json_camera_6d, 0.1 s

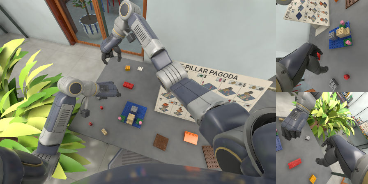R -132 -162 608, 1 51 86, -95 27 -15, 32, tips 15 14 124, 15 79 125, 6 43 74, -10 40 66, -22 39 59. L -139 25 627, -6 25 97, -98 17 -11, 33, tips 15 -14 125, 15 -80 126, 6 -44 74, -10 -41 65, -22 -40 58. Base. Camera 644, 0 -51 -86
{"right": {"position": [-0.132, -0.162, 0.608], "rotation": [0.314, 0.815, -0.488, -0.950, 0.273, -0.155], "gripper": 0.032, "thumb": [0.015, 0.014, 0.124], "index": [0.015, 0.079, 0.125], "middle": [0.006, 0.043, 0.074], "ring": [-0.010, 0.040, 0.066], "little": [-0.022, 0.039, 0.059]}, "left": {"position": [-0.139, 0.025, 0.627], "rotation": [0.191, 0.954, -0.230, -0.980, 0.170, -0.107], "gripper": 0.033, "thumb": [0.015, -0.014, 0.125], "index": [0.015, -0.080, 0.126], "middle": [0.006, -0.044, 0.074], "ring": [-0.010, -0.041, 0.065], "little": [-0.022, -0.040, 0.058]}, "base": [0.000, 0.000, 0.000]}

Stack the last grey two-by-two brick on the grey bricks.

{"right": {"position": [-0.132, -0.162, 0.608], "rotation": [0.312, 0.815, -0.488, -0.950, 0.270, -0.156], "gripper": 0.032, "thumb": [0.015, 0.014, 0.124], "index": [0.015, 0.079, 0.125], "middle": [0.006, 0.043, 0.074], "ring": [-0.010, 0.040, 0.066], "little": [-0.022, 0.039, 0.059]}, "left": {"position": [-0.179, 0.015, 0.646], "rotation": [0.370, 0.873, -0.317, -0.927, 0.321, -0.195], "gripper": 0.033, "thumb": [0.015, -0.014, 0.125], "index": [0.015, -0.080, 0.126], "middle": [0.006, -0.044, 0.074], "ring": [-0.010, -0.040, 0.066], "little": [-0.021, -0.040, 0.059]}, "base": [0.000, 0.000, 0.000]}
